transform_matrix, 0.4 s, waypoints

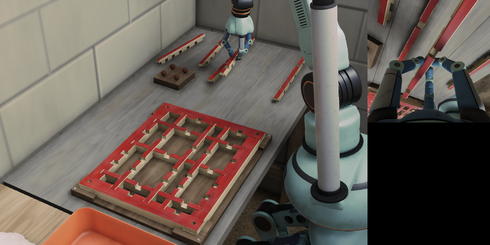R 347 -273 92, 1 0 -100, -99 -11 -1, 16, tips 0 -18 146, 12 9 145, -12 9 145. Base. Camera -245 1161 889, 40 -71 -58, -87 -49 0
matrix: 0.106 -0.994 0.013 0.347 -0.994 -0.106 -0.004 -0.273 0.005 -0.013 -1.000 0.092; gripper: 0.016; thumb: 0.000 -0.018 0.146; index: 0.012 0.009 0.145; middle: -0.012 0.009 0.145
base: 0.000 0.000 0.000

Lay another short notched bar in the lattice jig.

matrix: 0.443 -0.896 0.026 0.332 -0.897 -0.443 0.005 -0.124 0.007 -0.025 -1.000 0.092; gripper: 0.002; thumb: 0.000 -0.011 0.143; index: 0.007 0.004 0.142; middle: -0.007 0.004 0.142
